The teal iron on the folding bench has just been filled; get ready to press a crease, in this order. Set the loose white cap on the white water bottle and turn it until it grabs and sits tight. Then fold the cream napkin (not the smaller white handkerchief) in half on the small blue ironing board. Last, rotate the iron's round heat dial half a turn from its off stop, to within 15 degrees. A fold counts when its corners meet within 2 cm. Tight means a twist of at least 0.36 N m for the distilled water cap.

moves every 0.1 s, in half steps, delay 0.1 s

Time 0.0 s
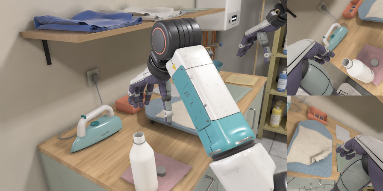C523 R594555458500600500451500587093t515490622i521603619m504605623r487605619l472601598e677545456 L502567381500600500549500413093t515510622i521397619m504395623r487394619l472398598e543576312

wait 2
Li501500500r500508502l500502501
Li502500500m501500500r500536501l501519507
Li502500500m502500500r501558485l504543503
Lr503560464l509560482
Lr504537462l509548467
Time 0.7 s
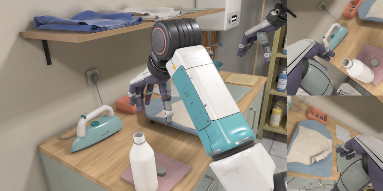C523 R594555458500600500451500587093t515490622i521603619m504605623r487605619l472601598e677545456 L502567381500600500549500413093t515510622i523397619m505395623r487430620l473419605e543576312

Lr503515473
Lr501502490l502505487
Lr500502494l502501494
R498502499499500502500 Lt500496500i500503501m500504500l501501497
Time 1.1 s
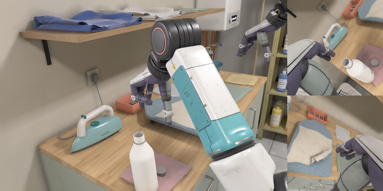C523 R594555458500600500451500587093t515490622i521603619m504605623r487605619l472601598e677545456 L502567381500600500549500413093t515510622i523397619m506395623r491467581l481467574e543576312

R495508503496500505500 L499502504500498500500t500493500i500506502m500507500
R488518505490498512500 L496508507t500490500i500509503m500510500r500500499
R481528509486496519500 L493512510501496498500t500489500i500508502m500511500
R474538511484496524500 L490514512501494498500t500489500i500509502m500511500
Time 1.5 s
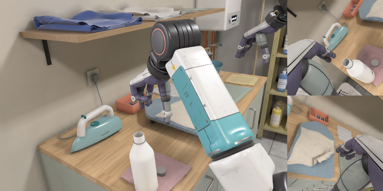C523 R592558459494600495450501587093t515490622i521603619m504605623r487605619l472601598e679548460 L502568382500600500550500413082t515501622i523404621m506404623r491469578l481468571e543577312

R469544511480498530500 L488516513501494498500t500489500i500509501m500511500
R467546513478498531500 L487518515501494498500t500490500i500509501m500511500
R466548515478496531500 L486518517501492498500t500493500m500505500
R466550515478494531500 L486518517500492500500t500495500i500505500m500504500
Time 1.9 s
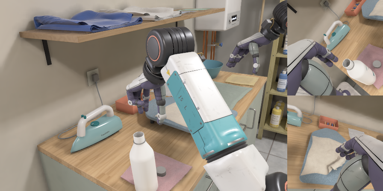C523 R585566461475595482448503586093t515490622i521603619m504605623r487605619l472601598e682555469 L499572385502600500553499415059t515490622i523414623m506416623r491468578l481468571e542578313

R467550513478496531500 L489518515500494500500t500502500
R467550513478496531500 L489518515501494498500t500501500i500503500
R465550512477496533500e519560539 L485518514501492498500t500499500
R465550512477496533500 L487518515501492498500t500497499i500502500m500503499r500500499l501500499
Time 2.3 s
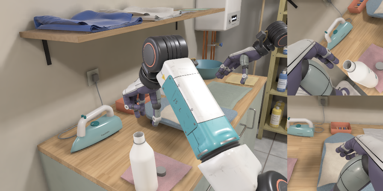C523 R576577463455583466444504583093t515490622i521603619m504605623r487605619l472601598e686569479 L496576389503600501558499419053t515487622i523419623m506420623r491468578l481468571e541579314

R466552515478498531500 L488518517501494498500t500489498i500506500m500506499r500501496l501500497
R466552515478498531500 L486518519501494498500t499500500i500499500m501500500r500500499l501500500
R464550514480496531500 L486518517501494498500t500502501i500498500r500500501
R464552510480496531500 L489518515501494498500
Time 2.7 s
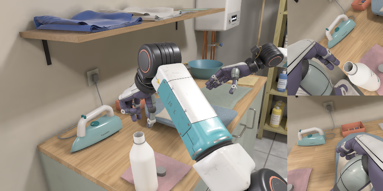C523 R568588466438563452441504581093t515490622i521603619m504605623r487605619l472601598e689583487 L493580393505600501562498422042t515481621i523423623m506424622r491469576l482468569e540579315

R461554505479496529500 L487518515500494500500t500502500m500498500
R458554493479496527500 L487518515500492500500
R454554480481498528500 L487518515501492498500
R451556468482498526500 L488518513501494498500
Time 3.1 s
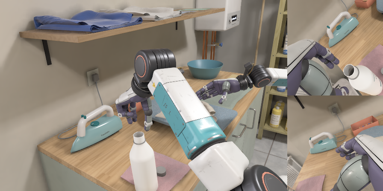C523 R558599466429539442438503578093t515490622i521603619m504605623r487605619l472602598e686599492 L490584397505600501566497425050t515485622i523420623m507420623r491469578l482468570e538579317

R450558459484496524500 L488516511501494498500
R452554460485498521500 L491512508
R459546464488500519500 L496506505500498500500
R469534472491500514500 L499502502
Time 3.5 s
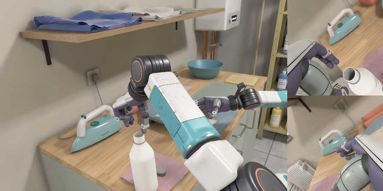C523 R547611458425518437436501577093t515490622i521603619m504605623r487605619l472602598e675622491 L488588399507600502569496428050t515485622i523420623m507420623r491469578l482468570e538579319

R479524481493500508500
R488512490496500505500 L500498500
hold
hold
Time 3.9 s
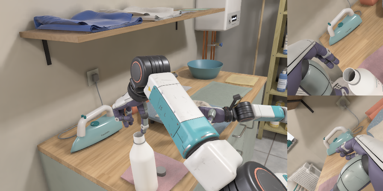C523 R542616454424509436435500576093t515490622i521603619m504605623r487605619l472602598e669636488 L487588400507600502570496428050t515485622i523420623m507420623r491469578l482468570e537578319

hold
hold
hold
hold
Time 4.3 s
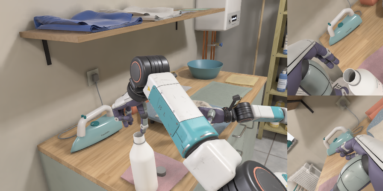C523 R542617454424509436436500577093t515490622i521603619m504605623r487605619l472602598e669636487 L487588400507600502569496428050t515485622i523420623m507420623r491469578l482468570e538578319

R501498496 L503498497
R501498498
hold
hold
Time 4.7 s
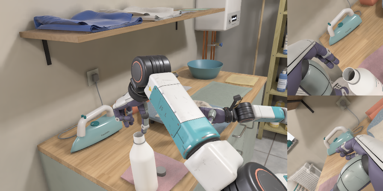C523 R542616453424509436436500576093t515490622i521603619m504605623r487605619l472602598e669636487 L488588399507600502570497428050t515485622i523420623m507420623r491469578l482468570e538579319

hold
L503506503
L505516510
L506526514
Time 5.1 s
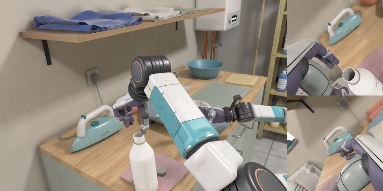C523 R542616453424509436436500576093t515490622i521603619m504605623r487605619l472602598e669636488 L488589400507600502570496428050t515485622i523420623m507420623r491469578l482468570e537580319

L506532514
L505534510
L505530506
L501522502
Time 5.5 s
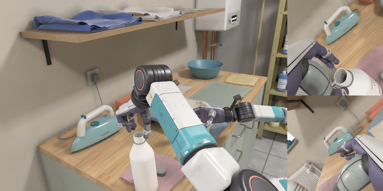C523 R542616453424509436436500576093t515490622i521603619m504605623r487605619l472602598e669636488 L489596403507600502570496428050t515485622i523420623m507420623r491469578l482468570e536583318

L502516501
hold
hold
hold
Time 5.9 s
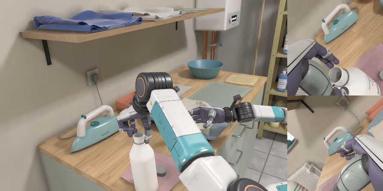C523 R542616453424509436436500576093t515490622i521603619m504605623r487605619l472602598e669636488 L489599403507600502570497428050t515485622i523420623m507420623r491469578l482468570e535586317

hold
L500500500
L498500501
hold
hold
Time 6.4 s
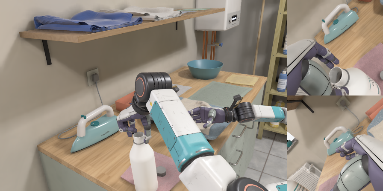C523 R542616453424509436436500576093t515490622i521603619m504605623r487605619l472602598e669636488 L489599403507600502570496428050t515485622i523420623m507420623r491469578l482468570e535586318

hold
Lt500496500i500502500m500503500
Lt500495500i500503500m500505500
Li500503500
Li500504500m500505500
Li500505500m500505500
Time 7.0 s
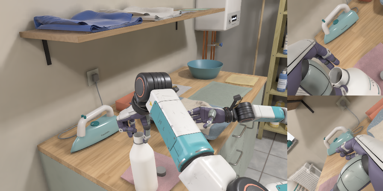C523 R542616453424509436436500576093t515490622i521603619m504605623r487605619l472602598e669636488 L489599403507600502570496428043t515481622i523422623m506424623r491469578l482468570e535586318

Lt500499500i500506500m500505500
Lt500497500i500506500m500505500
Lt500496500i500506500m500505500
Lt500496500i500506500m500505500
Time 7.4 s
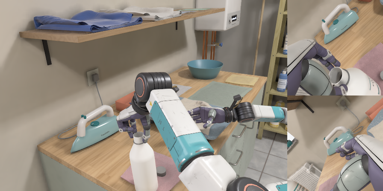C523 R542616453424509436436500576093t515490622i521603619m504605623r487605619l472602598e669636488 L489599403507600502570496428035t515480622i523429623m506430623r491469578l482468570e535586318

Lt500495500i500506500m500505500
Lt500501500i500507499m500499500
Lt500494499i500504499m500503499r500500499
Lt502480494i499509498m499509496r500501496l501500498
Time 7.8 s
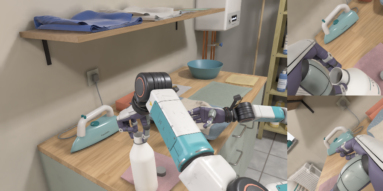C523 R542616453424509436436500576093t515490622i521603619m504605623r487605619l472602598e669636488 L489599403507600502570497428029t515478622i524435623m507433623r491469578l482468570e535586318

Lt503473491i498511497m499512495l502501496
Lt502479493i499510497m499510496r500501496
Lt502477492i498513497m500511496r500501496l502501496
Lt502476492r500501496l501501496
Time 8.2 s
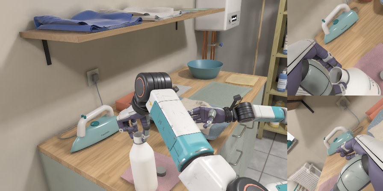C523 R542616453424509436436500576093t515490622i521603619m504605623r487605619l472602598e669636488 L489599403507600502570496428026t515476622i524435623m506434622r491470575l483469566e535586318

Lm500512496r500501496l501501496
Lt502475491i498514496m500512495r500501496l501500496
L502496499t502474491m500513495r500501496l501500497
L504492499t503473490i498514496r500501496l501500497
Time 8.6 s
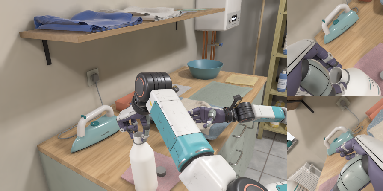C523 R542616453424509436436500576093t515490622i521603619m504605623r487605619l472602598e669636488 L489599403507600502570497428026t515476622i524436623m506434623r492471571l483470562e535586318

L506482500499500504500r500501496
L508468502498500506500t503471489i498515496m499514494r500500496l500499498
L513458504500500506500t504468487i497517495m499516493r500500496
L519454508500500506500l500499499
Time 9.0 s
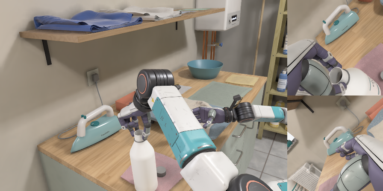C523 R542616453424509436436500576093t515490622i521603619m504605623r487605619l472602598e669636488 L490595404504600501570498428025t515475622i524436623m507434623r492472567l483470558e536581318

L526458518498500506500r500500497
L533468529499500504500
L538480539
L544490547499500502500
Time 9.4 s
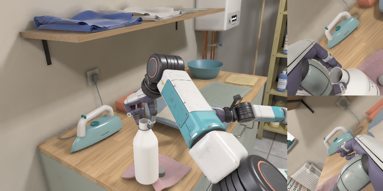C523 R542616453424509436436500576093t515490622i521603619m504605623r487605619l472602598e669636488 L495589407501600500570499428025t515475622i523436623m507434623r492472565l483469556e539575320

L549494553
R501498498 L552494556
R497500495 L550496555
R494502494 L550496555
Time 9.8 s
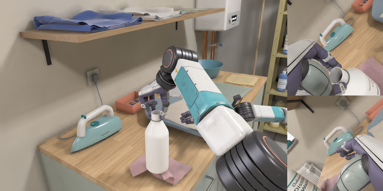C523 R542616453424509436436500576093t515490622i521603619m504605623r487605619l472602598e669636488 L505588419500600499570500428025t515475622i523436623m507434623r492472564l483469556e541567326

R488506490 L549498553
R484508485 L544500547
R479508479 L534508538
R478508476 L527516527
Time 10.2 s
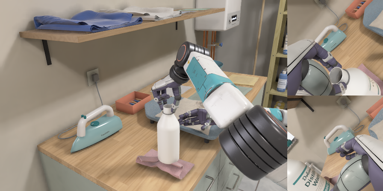C523 R539618450424509436435500576093t515490622i521603619m504605623r487605619l472602598e664639485 L516589432500600499570500428025t515475622i523436623m507434623r492472564l483469556e545558334

R479508481 L517522518
R484508485e481506492 L512522510
R490506486 L507518504
R492504491 L504514501
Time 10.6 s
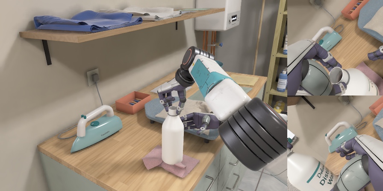C523 R534620447424509436436500576093t515490622i521603619m504605623r487605619l472602598e661641484 L520594435500600500570500428025t515475622i523436623m507434623r492472564l483469556e545558336

R495502494 L501512498
R497500497
hold
hold
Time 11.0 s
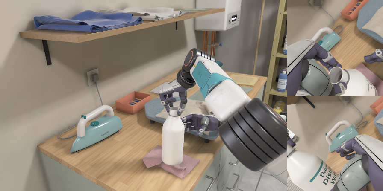C523 R533620446424509436436500577093t515490622i521603619m504605623r487605619l472602598e659641483 L520595436499600500570501428025t515475622i523436623m507434622r492472564l483469556e544558336

hold
hold
R498500499
hold
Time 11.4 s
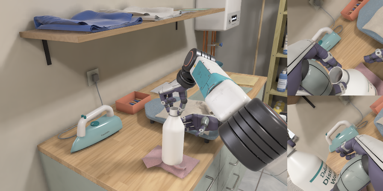C523 R533620446424509436436500577093t515490622i521603619m504605623r487605619l472602598e659641483 L520595436499600500570501428025t515475622i523436623m507434622r492472564l483469556e544558336

R498500499 L499510498
L499510498
hold
R501498498 L499510496
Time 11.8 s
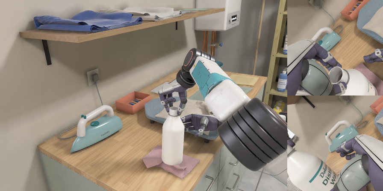C523 R533621446424509436436500577093t515490622i521603619m504605623r487605619l472602598e659641483 L520595436500600500570501428025t515475622i523436623m507434622r492472564l483469556e544558336

hold
Rr500499500
Ri501500500m501500500r500482503l500494503
Ri502500500m502500500r501452496l501474507
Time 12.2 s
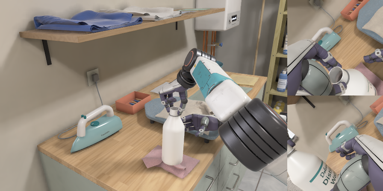C523 R533621446424509436436500577093t515490622i521603619m504605623r487605619l472602598e659641483 L520595436499600500570501428025t515475622i523436623m507435622r492472564l483469556e544558336

Ri502500500r502438475l507445495
Rr503449462l509442475
Rr503473464l507460467
Rr501491484l503486478
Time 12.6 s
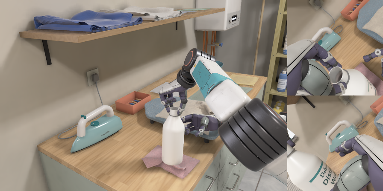C523 R533621446424509436436500576093t515490622i523603619m506605623r489541600l477548596e659641483 L520595436499600500570501428025t515475622i523436623m507435622r492472564l483469556e544558336

Rr501498495l503496490
Rt500502500i500499501m500498500r500499495l502499495
R499498502502498499500t500505500i500496502m500495500 L497504497
R501498502507498496500t500508500i500493502m500492500 L497498495
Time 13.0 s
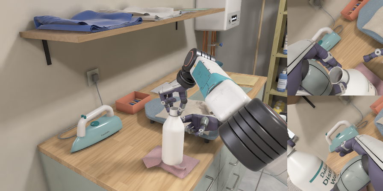C523 R533621446424509436436500576093t515491622i523603619m506605623r491532582l482533572e659641483 L520595436499600500570501428025t515475622i523436623m507435622r492472564l483469556e544558336

R505496506513498491500t500510500i500491503m500490500 L495486494
R506492506519496487500t500511500i500490502m500489500 L493474489
R508490507524494482500t500511500i500492502m500489500 L489466482502500501500
R510488507527494481500t500510500i500491501m500490500 L483468474e503502482
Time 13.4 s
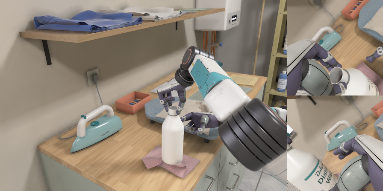C523 R534620447426520435434497575076t515502622i523593622m506593623r491531579l482533570e660632486 L519593435500600499570499428025t515475622i523436623m507434622r492472564l483469556e545558336

R508488509527494479500t500505500i500493501m501495500 L473478465
R506490508527494479500t500499500i500495500m501496500 L469488459
R501494502527494479500t500499500m500498500 L464494453
R497496495527494479500t500501500e489406482 L463496451
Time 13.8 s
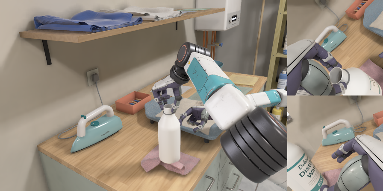C523 R536619449434543439430493571059t515510622i523584623m507584623r491531579l482533570e662609488 L513588428500600500570500428025t515475622i523435623m507434623r492472564l483469556e544561330

R490500486529494482500t500501500i500501500 L466500454
R484504478529494482500t500506499i500497500m500497499r500500498l501499500 L469506457
R477508474527494479500t500501500i501500500m501500500r500500499l500500501 L473516465
R473508471527494479500t500504500i500499500m500499500 L479520473
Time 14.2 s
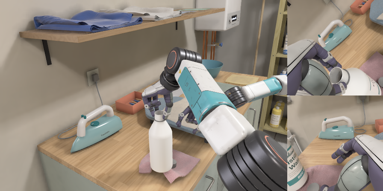C523 R534620447445564447425489565056t515511622i523583623m506582623r491531578l482532570e657592483 L505590418500600501570500428025t515475622i523436623m507434623r492472564l483469556e541568323

R473510466527494479500t500499500i500501500m500502500 L486524479
R473512466527494481500m500501500 L491524487
R472516468526494483500m500501500e446486456 L496522493
R475522467526494483500e450506464 L499516496
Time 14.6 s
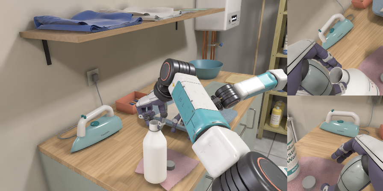C523 R528624441459582460420489559055t515513622i523583623m506583623r491532578l481532570e645583473 L501596413500600500570500428025t515475622i523436623m507434623r492472564l483469556e539575320

R476530470524494484500e445522466 L501508498
R477534472521496486500e453524469 L502502501
R479534475519496487500e453528469
R482530478516496490500e463530476
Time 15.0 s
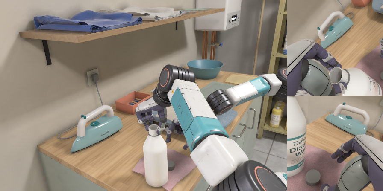C523 R522630434471592474416489553056t515512622i523583623m506583623r491532578l481532570e634586466 L501599412500600500570500428025t515475622i523435623m507434623r492472564l483469556e538578319

R488522484512498493500e472522481
R493514489507500496500e486506485
R496504493502500499500e493496489
Re497500497
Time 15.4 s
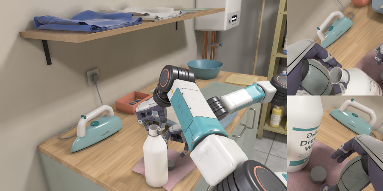C523 R519636431478596482415489551056t515512622i523583623m506583623r491532578l481532570e628591461 L501599413500600500570500428025t515475622i523435623m507434623r492472564l483469556e538578319

hold
hold
L500496500
hold
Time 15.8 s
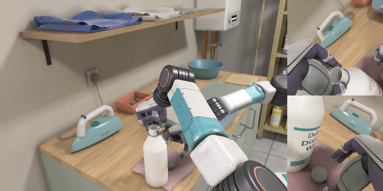C523 R519636431478596483415490551056t515512622i523583623m506583623r491532578l481532570e627591461 L501599412500600500570500428025t515475622i523435623m507434623r492472564l483469556e538578319

R502498501
hold
hold
hold
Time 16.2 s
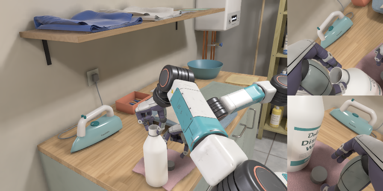C523 R519636431478596483415489551056t515512622i523583623m506583623r491532578l481532570e627591461 L501599413500600500570500428025t515475622i523435623m507434623r492472564l483469556e538578319

R497508497501498498500 L502500499
R494518494499498496500e485522493 L502502499
R487530488500496494500e480542492 L500504500
R485536487500496494500 L500506500
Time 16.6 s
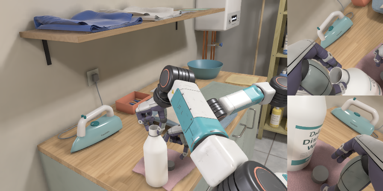C523 R518639430480596482414492550056t515512622i523583623m506583623r491532578l481532570e625595460 L501599412500600500570500428025t515475622i523435623m507434623r492472564l483469556e538579319

R488534486499496496500
R493530489499498498500
R496522493
R497516497
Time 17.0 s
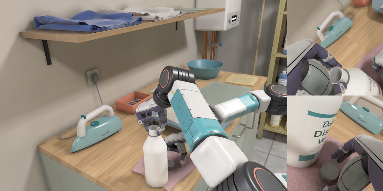C523 R516646428484597481412495548056t515512622i523583623m506583623r491532578l481532570e622599457 L501599412500600500570500428025t515475622i523435623m507434623r492472564l483469556e538579319

L500504500
hold
R500498500
hold
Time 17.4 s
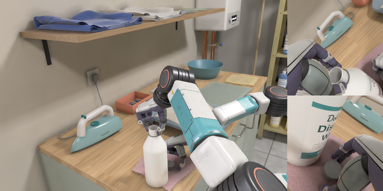C523 R516648427484597481412495548056t515512622i523583623m506583623r491532578l481532570e622600457 L501599412500600500570500429025t515475622i523435623m507434623r492472564l483469556e538579319

Rt500501500i500499500m500498500
Rt500504500i500496500m500495500 L502504501
hold
Rt500504500i500496500m500495500
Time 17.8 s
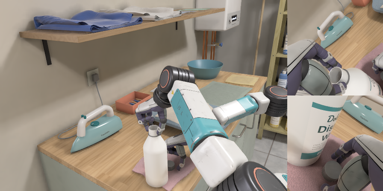C523 R516648427484597481412495548051t515514622i523580623m506580623r491532578l481532570e622600457 L501599413500600500570500428025t515475622i523435623m507434623r492472564l483469556e537579319

Ri500496500m500495500
Ri500496500m500495500
Rt499502500i500495500m500495500
Rt499502500i500494500m500495500
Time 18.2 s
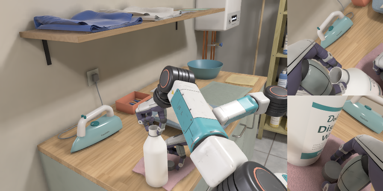C523 R516648427484597481412495548043t516517622i523576623m506575623r491532578l481532570e622600457 L501599413500600500570500428025t515475622i523435623m507434623r492472564l483469556e537579319

Rt500503500i500494500m500495500
Rt500504500i500494500m500495500
Rt500505500i500494500m500495500
Rt500502500i500498500m500499500
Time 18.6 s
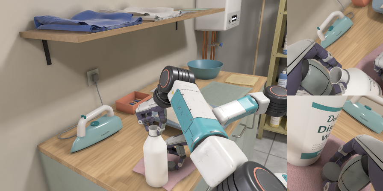C523 R516648427484597481412494548035t515519622i524569623m506569623r491532578l481532570e622600457 L501599413500600500570500428025t515475622i523435623m507434623r492472564l483469556e538579319

Rt501513497i499494499m500494498r500499498l501500499
Rt502525492i498488497m499489495r500499496l502499496
Rt503533488i498483495m499485493
Rt503531489m499485494r500499496l502499496
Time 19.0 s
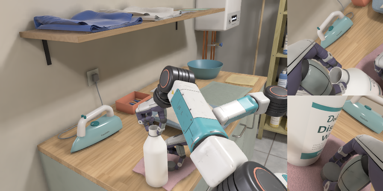C523 R516648427484597481412495548032t515521622i523568623m506568623r491531577l482532569e622600457 L501599413500600500570500428025t515475622i523435623m507434623r492472564l483469556e538579319

Rt503532489i498482496m500483494r500499496l502499496
Rt503532488m500484494r500499496l501499496
Ri498482495r500499496l501499496
Rt504533488r500499496l501500496
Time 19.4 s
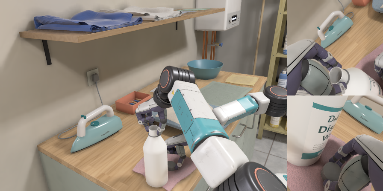C523 R515648427484597481412494548031t515521622i524567623m506567623r491530573l483530563e622600457 L501599412500600500570501429025t515475622i523435623m507434623r492472564l483469556e538579319

R501500502r500499496 L501504502
R501496502r500499496l500500498
R501488502r500500496l500500498
R502478501r500500496
